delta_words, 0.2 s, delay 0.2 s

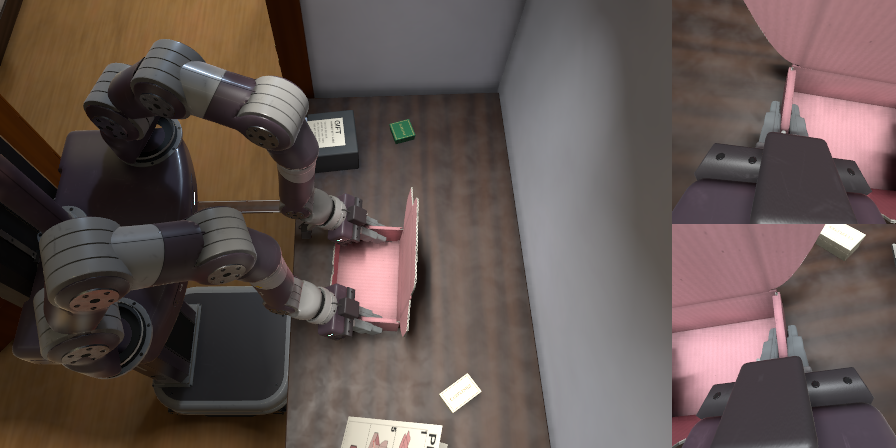R 9 1090 287, 73 68 -9, -8 -4 -100, 14. L 25 1089 487, 71 70 -3, -9 4 -100, 14. Base. Camera 1119, -6 90 43, 100 6 0

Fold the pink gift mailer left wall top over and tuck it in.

R down 10 near 1 tipnear 2 tipright 3 close 8 L down 10 near 1 tipright 6 close 2 B500500500
